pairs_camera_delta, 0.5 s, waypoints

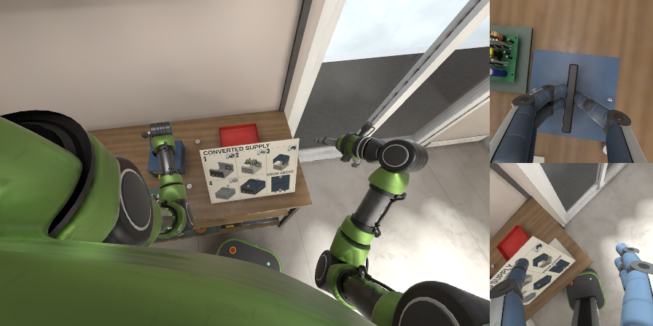R 314 -40 678, 9 4 100, 86 50 -10, 126, tips 0 -75 146, 12 74 147, -12 74 147. L -402 -60 969, -33 53 78, -14 -84 52, 8, tips 0 11 144, 12 -14 146, -12 -14 146. Base. Camera 1824, 0 -46 -89

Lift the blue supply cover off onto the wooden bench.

R: position x=+0 y=+0 z=+0 index index_x=+0 index_y=+0 index_z=+0 middle middle_x=+0 middle_y=+0 middle_z=+0 | L: position x=+1 y=-24 z=-47 grip=-8 thumb thumb_x=+0 thumb_y=-19 thumb_z=-10 index index_x=+0 index_y=+18 index_z=-7 middle middle_x=+0 middle_y=+16 middle_z=-7 | base forward=+0 left=+0 turn_left=+0.0
